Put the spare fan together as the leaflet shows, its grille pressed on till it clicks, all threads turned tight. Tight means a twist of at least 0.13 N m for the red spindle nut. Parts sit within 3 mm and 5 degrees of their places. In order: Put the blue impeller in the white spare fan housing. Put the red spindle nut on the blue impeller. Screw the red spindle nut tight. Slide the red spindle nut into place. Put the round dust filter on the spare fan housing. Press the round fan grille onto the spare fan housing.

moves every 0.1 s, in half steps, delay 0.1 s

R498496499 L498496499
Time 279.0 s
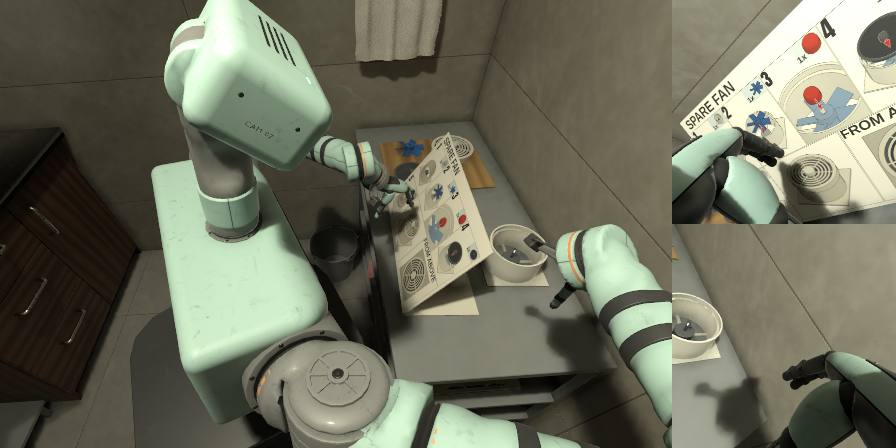C548 R598634328500600500591500542081t513490603i520589604m505590605e564578245 L528655402500600500409500458081t513510603i518411604m503411605e456628445

hold
Ri501500500
Rm501500500
Ri502500500m502500500
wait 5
R496490499 L498492499
R496476499e496482501 L498476499e499470502
R497458497501500498500e491464502 L497460497501500498500e496446501
R497446497e491454502 L497448497e494438498
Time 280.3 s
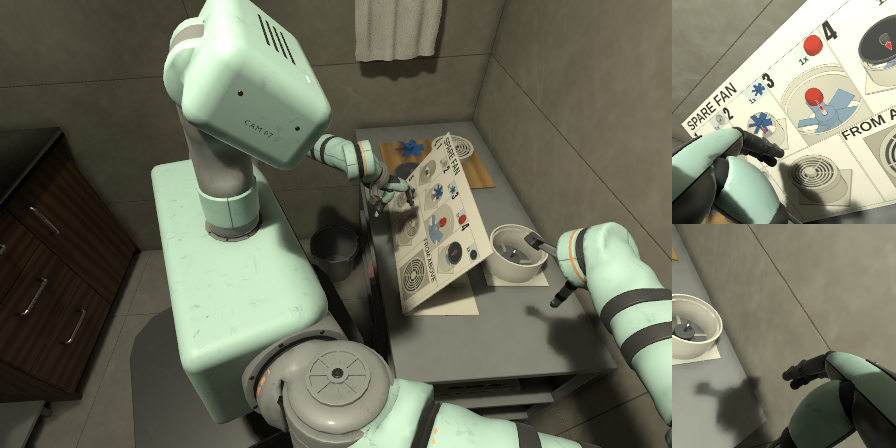C548 R598629328500600500591500542081t513490603i520589604m505590605e563574244 L529650402500600500409500458081t513510603i518411604m503411605e456621445

R496446499e493454504 L496444499e498438499
R498452499e492456506 L498450499e499444498
R500460500e495460505 L500460500e495454495
R500462500e495460505 L500462500e495454495
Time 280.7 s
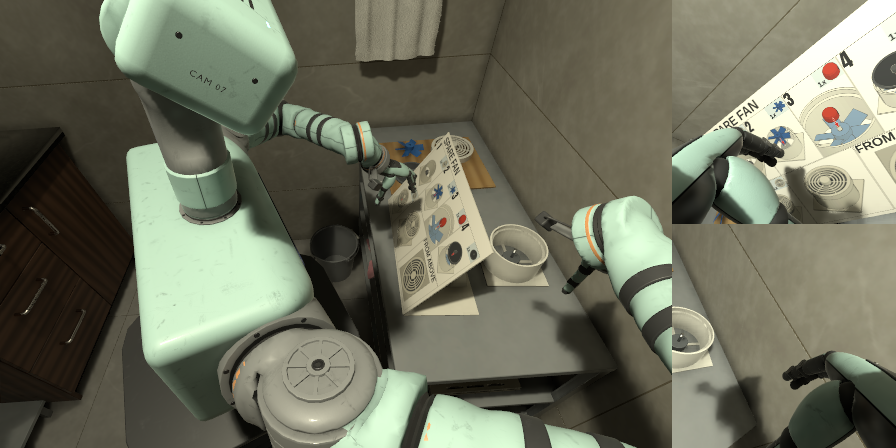C548 R597619328501600500591499542081t513490603i520589604m505590605e561564245 L528641402501600500409501457081t513510603i518411604m503411605e455609445

R500466500e495462505 L498466499e495456495
R498478499e497470505 L498478499e493466494
R498492499500500500500 L498492499499500502500e497484495
R498500499
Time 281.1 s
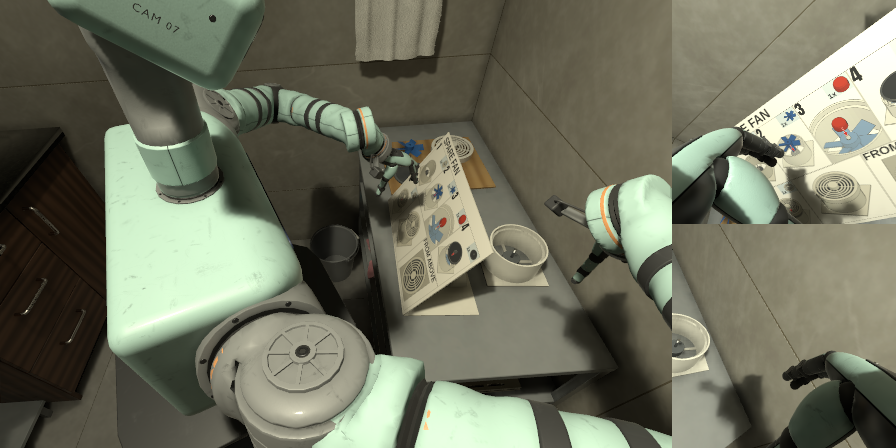C548 R597614328500600500591500542081t513490603i520589604m505590605e560557246 L528635402500600500409500458081t513510603i518411604m503411605e454601444

hold
hold
hold
R497496497
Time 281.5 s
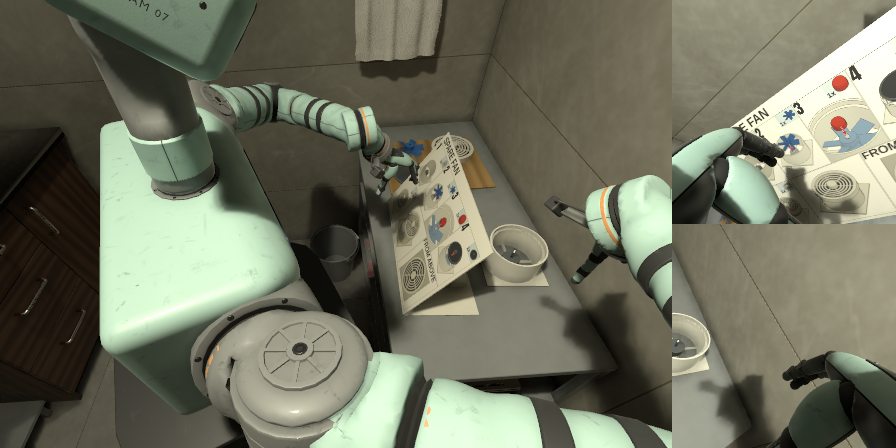C548 R598614328500600500591500542081t513490603i520589604m505590605e560557246 L529635402499600500409499458081t513510603i518411604m503411605e454602444

R498498493503508505500
R502502484507520512500
R508506471512536518500e497498487
R511510457516554525500e490490483 L499496498
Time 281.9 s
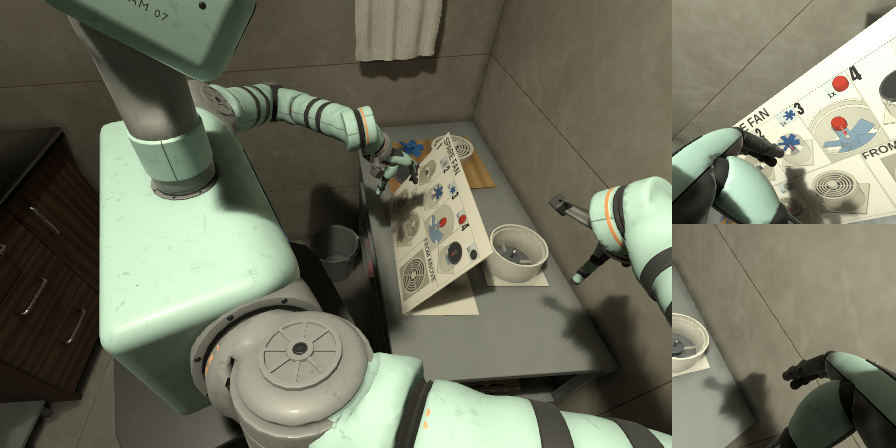C548 R598616325492600506596506528081t513490603i520589604m505590605e559557244 L528635402500600500409500458081t513510603i518411604m503411605e454601444

R512514445520570532500e490492477
R515514436526586536500e488494474
R518514424529604539500e485494469
R517514411528618543500e483496464
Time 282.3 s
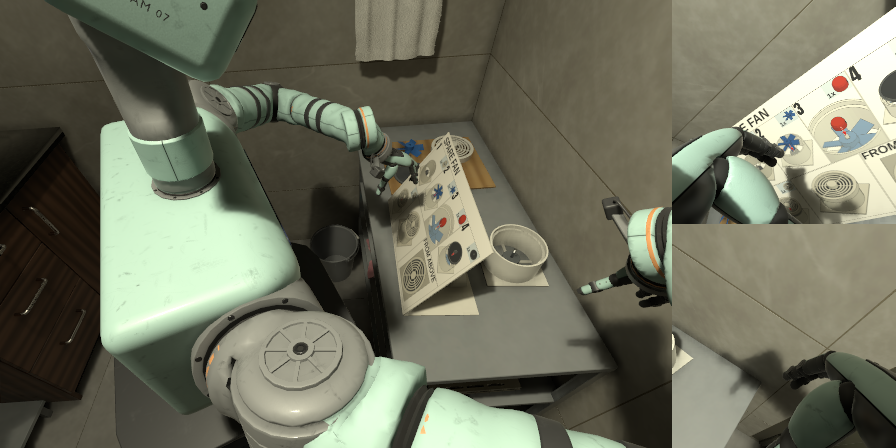C548 R601619314480593531593528477081t513490603i520589604m505590605e556556238 L528635402500600500409500458081t513510603i518411604m503411605e454601444

R517514403528630545500e479490463
R515512396526642544500e477490463
R509510389524650544500e475496460
R500508384519654544500e473490462
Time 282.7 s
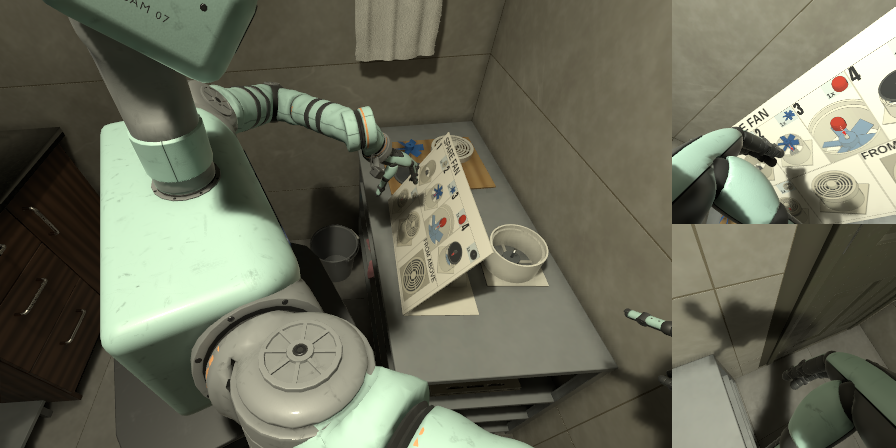C548 R606622290509576564505564423081t513490603i520589604m505590605e551554228 L529635402500600500409500458081t513510603i518411604m503411605e454601444

R490506383514656547500e474490466
R480502387510656548500e472494466
R474496396508652550500e470498465
R467492406507644552500e467496467
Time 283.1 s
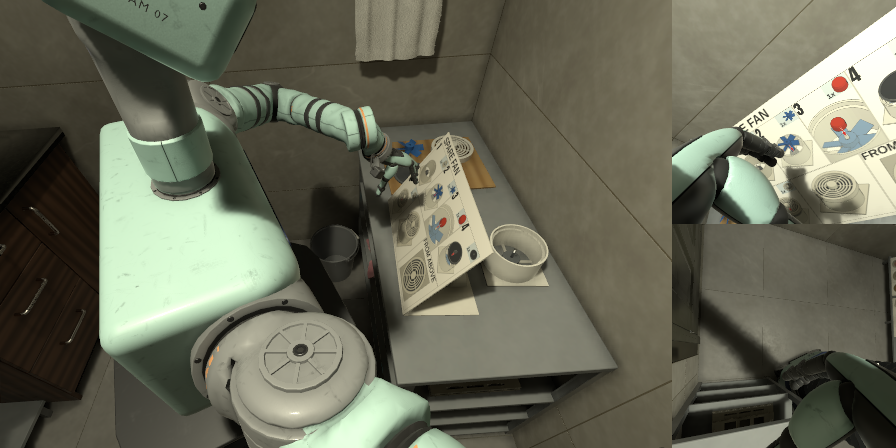C548 R604624267543580542422557472081t513490603i520589604m505590605e543552219 L528635402500600500409500458081t513510603i518411604m503411605e454602444

R462488417505634551500e470494471
R462484432505622551500e471492476
R465480445506608549500
R468478456505592545500
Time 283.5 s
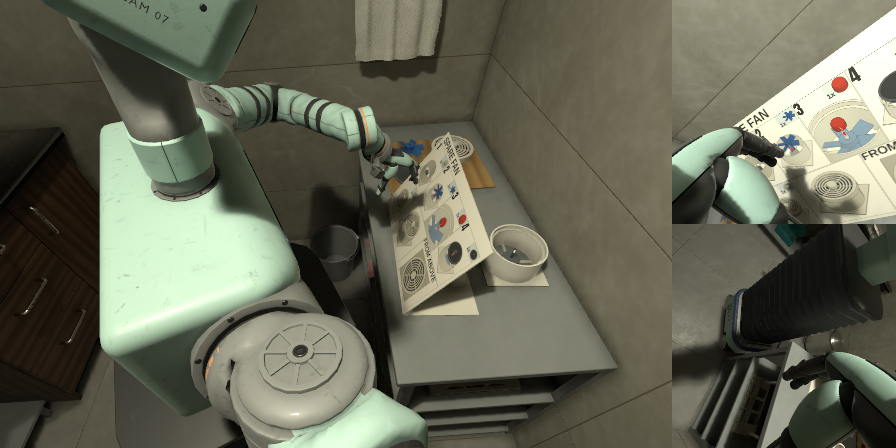C548 R596622249532595505423523560081t513490603i520589604m505590605e536551213 L528635402499600500409500458081t513510603i518411604m503411605e454602444

R474480466506576541500
R479482476506560533500
R484484483504542524500 L498498501
R490488491502524515500
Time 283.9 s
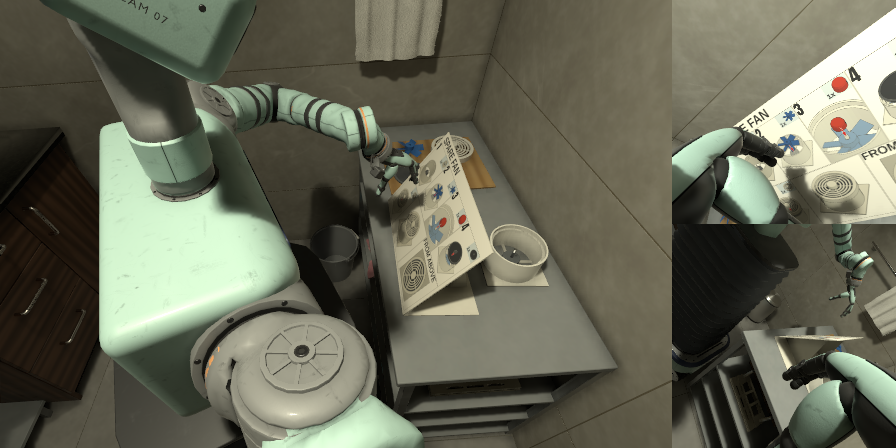C548 R589618241503600500465501594081t513490603i520589604m505590605e531551210 L528635402499600500409500458081t513510603i518411604m503411605e454602444

R494494498500510506500
R496496501
hold
R498496501
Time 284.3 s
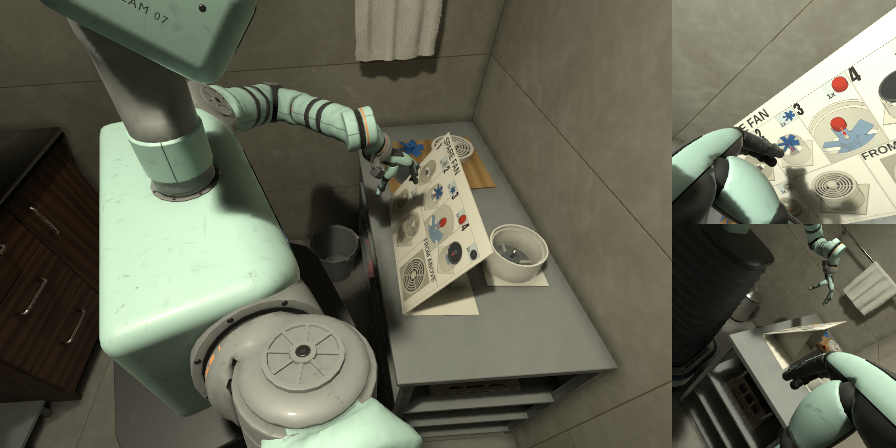C548 R589618241500600500470500595081t513490603i520589604m505590605e531551210 L529635402499600500409500458081t513510603i518411604m503411605e454602444

hold
hold
hold
R495492503
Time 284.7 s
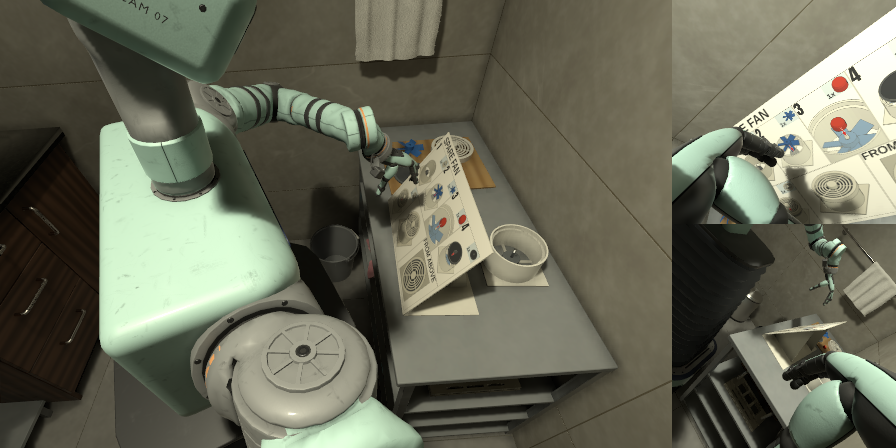C548 R589618241500600500469500595081t513490603i520589604m505590605e531551210 L528635402499600500409500458081t513510603i518411604m503411605e454602444

hold
hold
hold
B497503504
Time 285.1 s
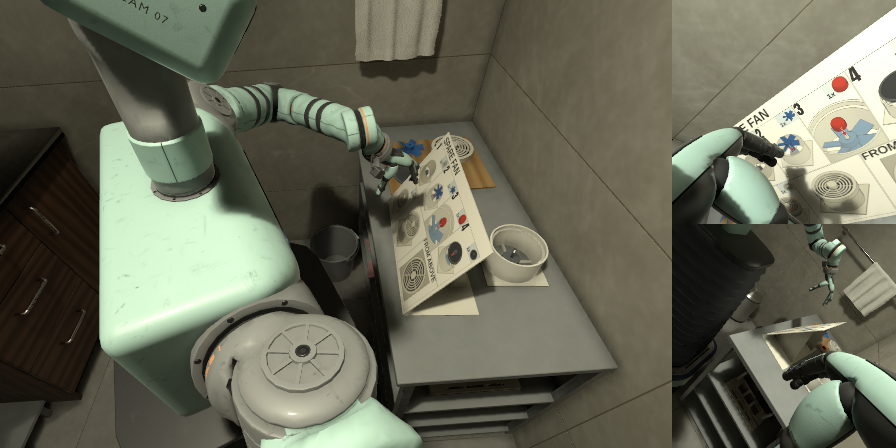C548 R589617241500600500469500595081t513490603i520589604m505590605e531551210 L528635402499600500409500458081t513510603i518411604m503411605e454602444

B490512514
B480523528
B472532539
B467538546
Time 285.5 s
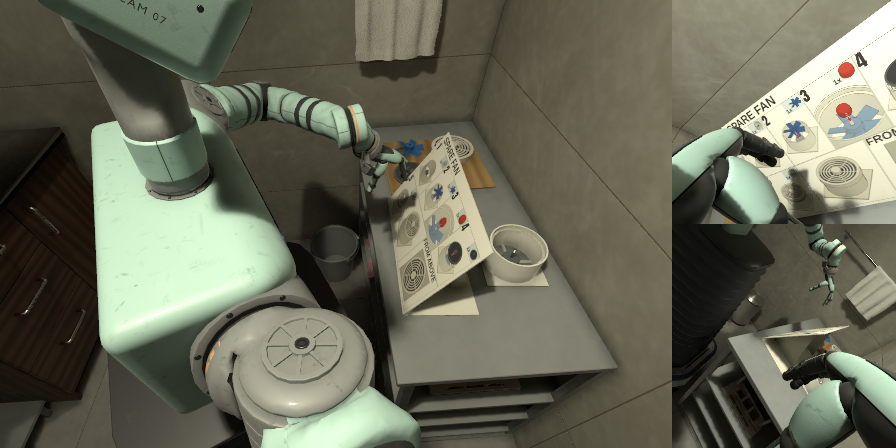C548 R586618252499600500463499593081t513490603i520589604m505590605e527550220 L516635409499600500412499452081t513510603i518411604m503411605e432601449

R486490504 B466538547
B470534542
B478526531
B487515518
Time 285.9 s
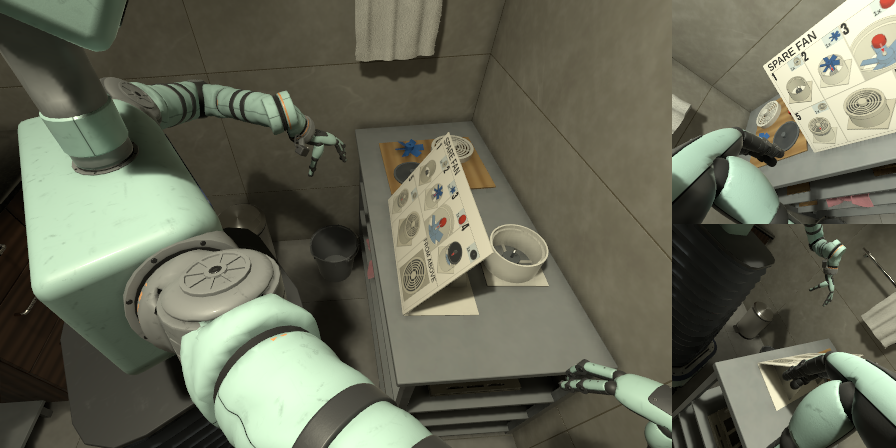C548 R570616280501600499452501587081t513490603i520589604m505590605e522551238 L480635426500600499419500441081t513510603i518411604m503411605e399602452

B497505509
B504503513
B510506525
B514509537
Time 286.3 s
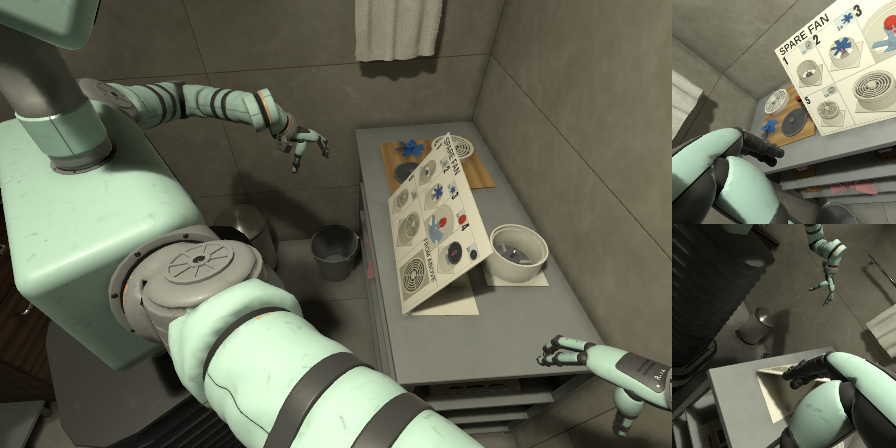C548 R574618289500600500446499584081t513490603i520589604m505590605e525551246 L475635430499600500423500436081t513510603i518411604m503411605e392602454

B517513549
B520516559
B523518566
B524519570
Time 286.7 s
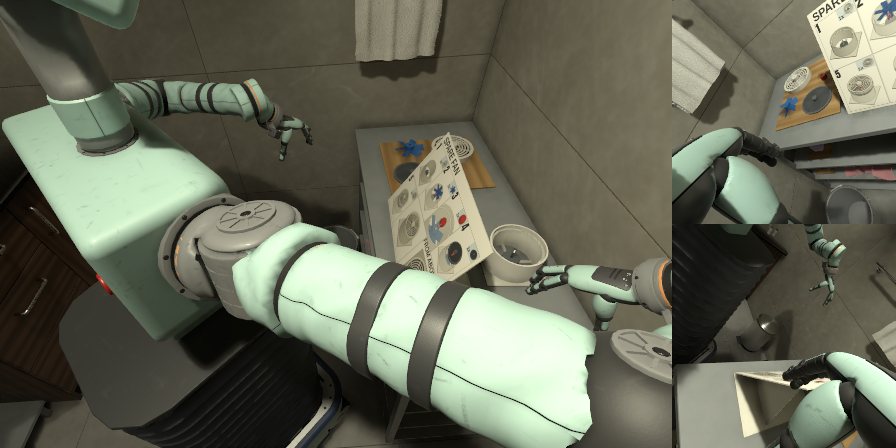C548 R580617329500600500432500574081t513490603i520589604m505590605e540551276 L458635450500600500435500424081t513510603i518411604m503411605e373602457

B525519573
B525519573
B524518569
B522517563
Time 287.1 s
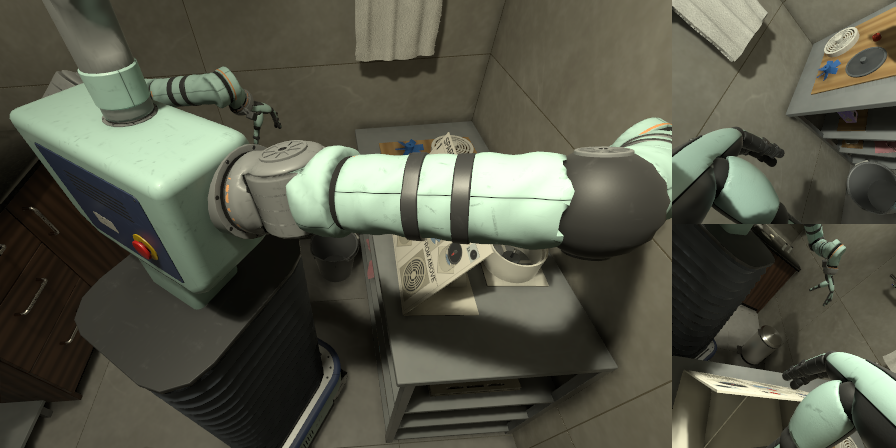C548 R580617371500600500419500559081t513490603i520589604m505590605e552551316 L437635466499600500451499413081t513510603i518411604m503411605e349602457

B519515556
B515512546
B511509534
B507505520
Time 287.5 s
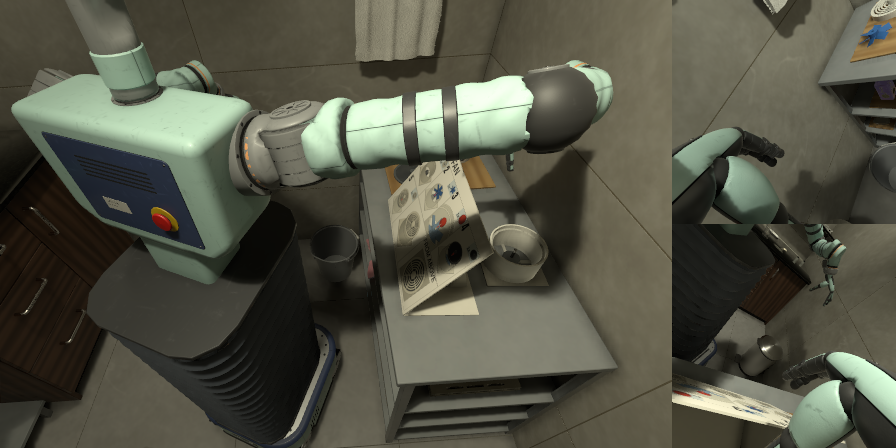C548 R572617407500600499410500545081t513490603i520589604m505590605e555551343 L415635477500600499467499406081t513510603i518411604m503411605e333602453

B504501509
B508496511
B519491523
B531486537
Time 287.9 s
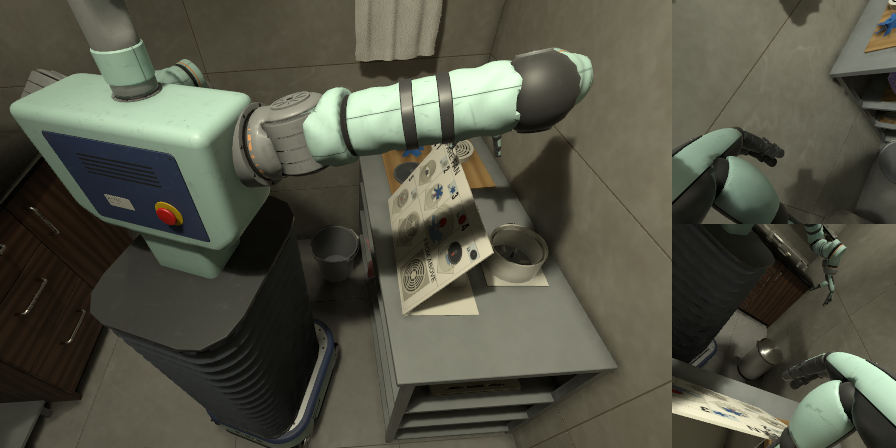C548 R572616416501600501408500540081t513490603i520589604m505590605e559551355 L412634478500600500472500404081t513510603i518411604m503411605e332602453

B542481550
B550478559
B554476564
B554476566
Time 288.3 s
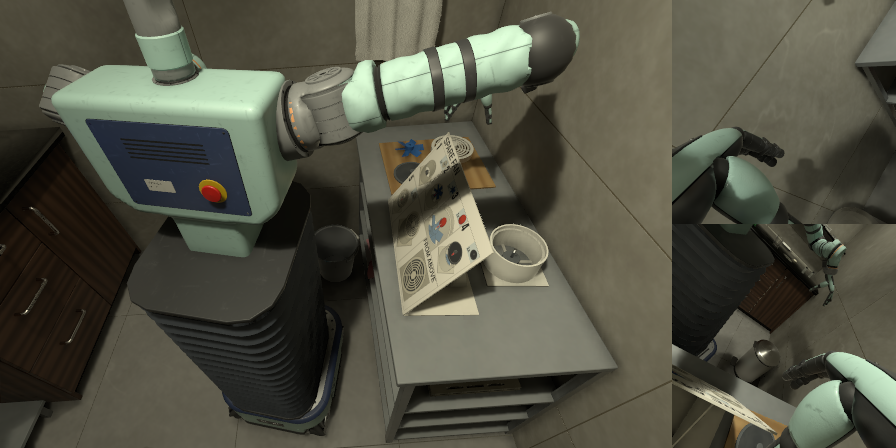C548 R577617455500600500403500526081t513490603i520589604m505590605e573551396 L409635493500600500486499401081t513510603i518411604m503411605e333602453

B551478563
B545480555
B536484544
B525489530
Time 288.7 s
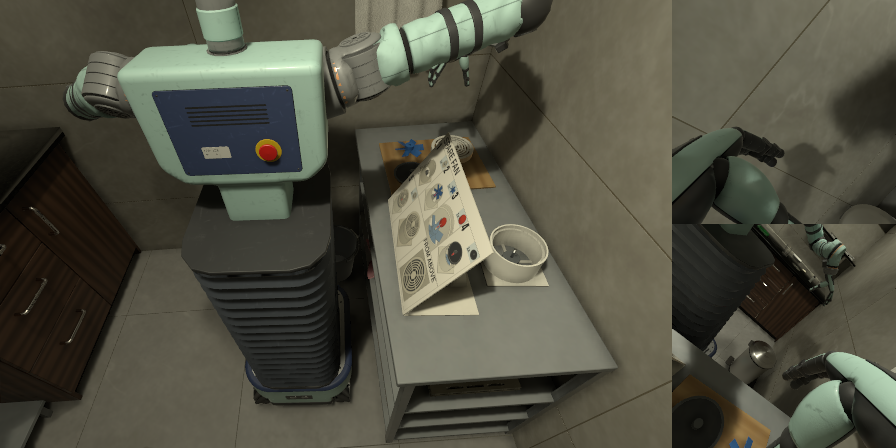C548 R573617500500600500400500508081t513490603i520589604m505590605e580550436 L402635506500600499504499400081t513510603i518411604m503411605e333601453

B513494515
hold
hold
hold
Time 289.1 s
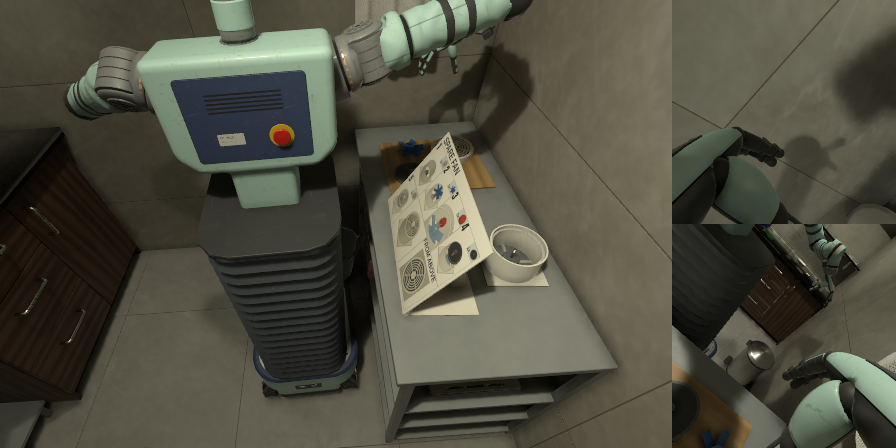C548 R571617509500600500400500504081t513490603i520589604m505590605e581550443 L399635508500600500508500400081t513510603i518411604m503411605e333601453

hold
hold
hold
hold
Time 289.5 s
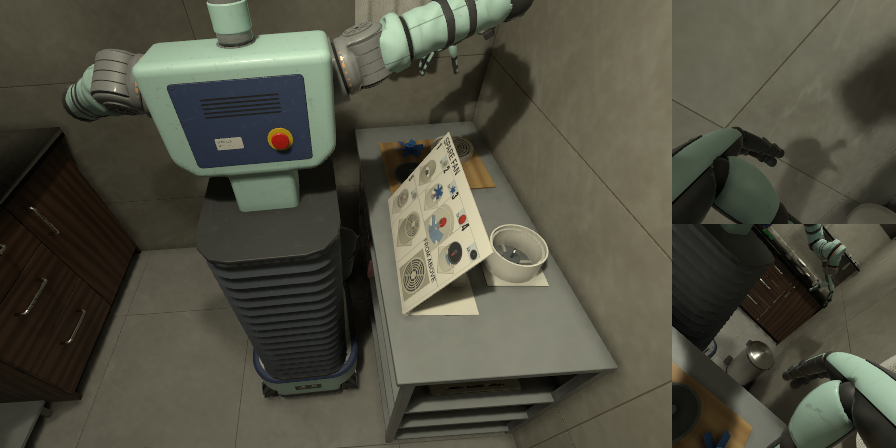C548 R571618509500600500400500504081t513490603i520589604m505590605e581551444 L399635509500600499508499400081t513510603i518411604m503411605e334602453

hold
hold
hold
E489502
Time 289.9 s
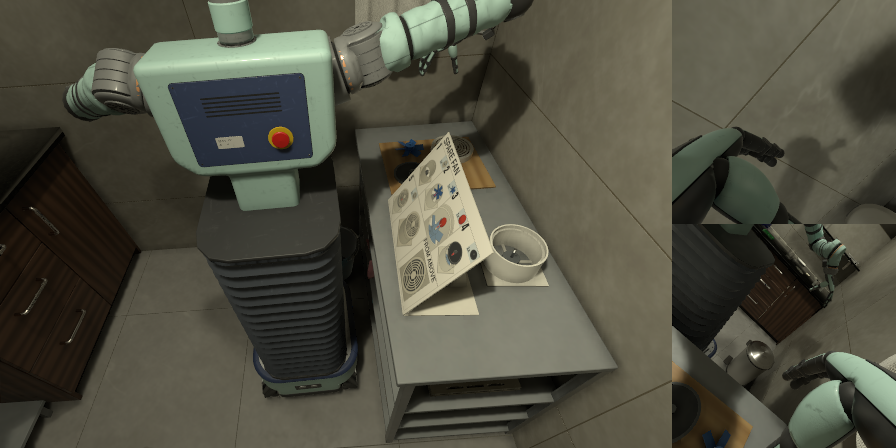C548 R571617509500600500400500504081t513490603i520589604m505590605e581551444 L399635508500600500508500400081t513510603i518411604m503411605e334602453

E465506
E432511
E400517
E377521
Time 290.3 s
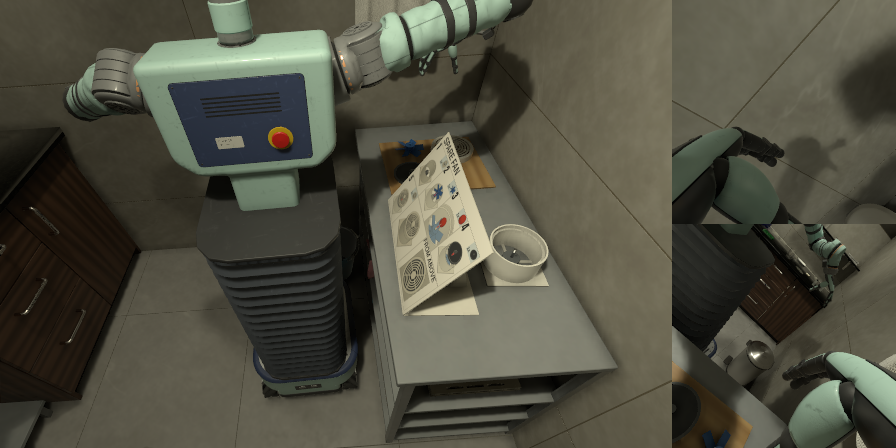C548 R571617509500600500400500504081t513490603i520589604m505590605e581551444 L399635509500600499508499400081t513510603i518411604m503411605e334602453

E367523
E371522
E390518
E421513
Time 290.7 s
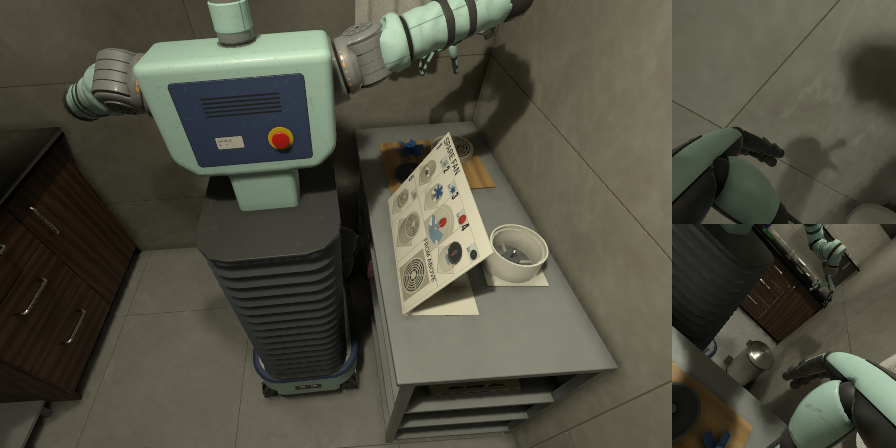C548 R571617509500600500400500504081t513490603i520589604m505590605e581551444 L399635508500600500508500400081t513510603i518411604m503411605e334602453

hold
hold
hold
hold
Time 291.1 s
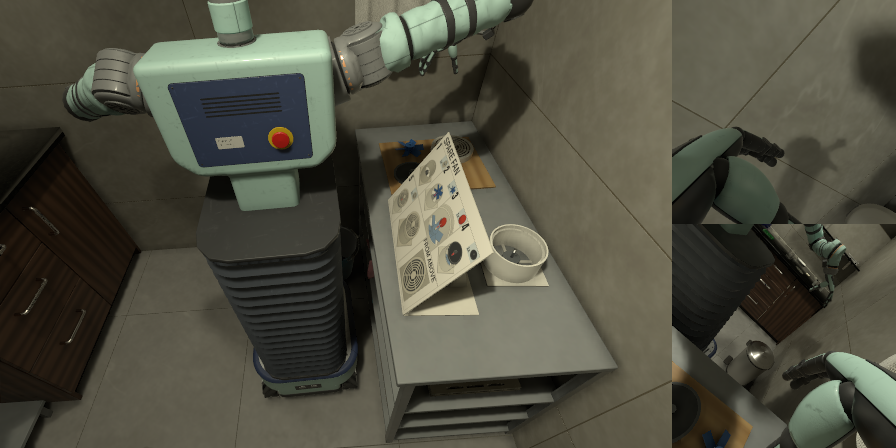C548 R571617509500600500400500504081t513490603i520589604m505590605e581551444 L399635508500600500508500400081t513510603i518411604m503411605e334602453

hold
hold
hold
R495524509500508500500t500504501i500493501m500496500
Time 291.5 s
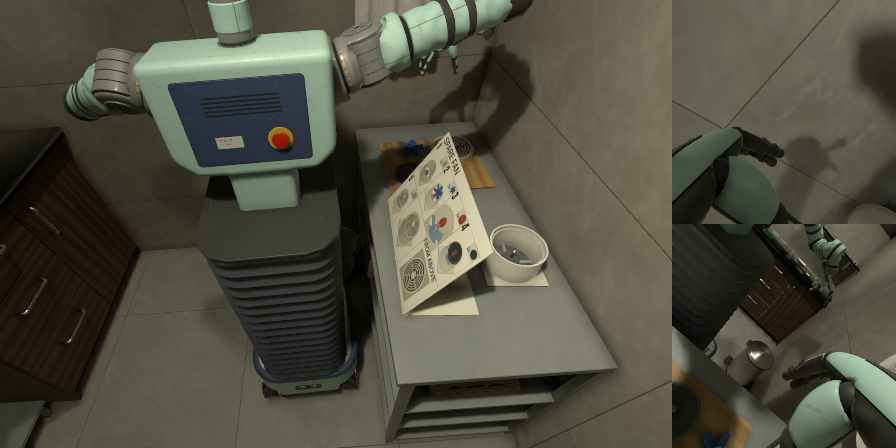C548 R571617509500600500400500504081t513490603i520589604m505590605e581551444 L399635508500600500508500400081t513510603i518411604m503411605e334602453

R491556520500516500500t500509501i500487501m500490500
R487576527500522500500t500511501i500486501m500488500
R485590531501528498500t500513500i500489500m500488500
R483596525501530498500t500511500i500496500m500488500
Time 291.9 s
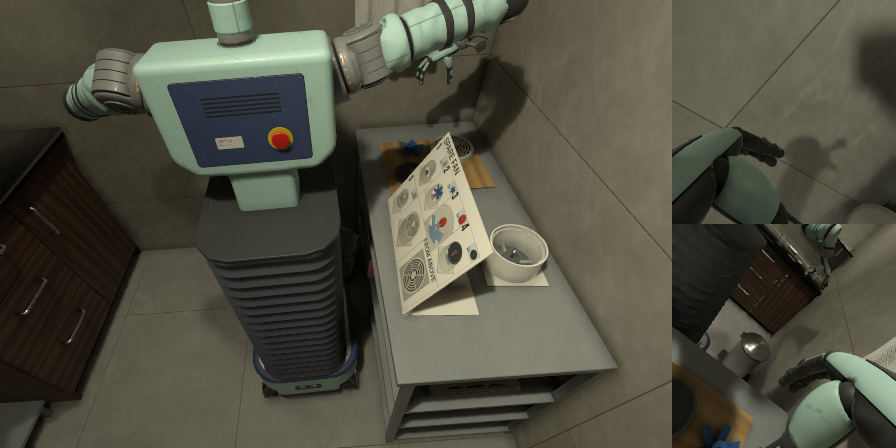C548 R569634515500600499402500520063t513501605i520574606m505578605e580556451 L399635508500600500508500400081t513510603i518411604m503411605e334602453

R480596519503530499500t500505500i500496500m500495500
R477596519503532499500t500506500i500496500m500495500
R475596520503532499500t500506500i500498500m500498500
R473594526503532499500t501520498i499492500m500492499
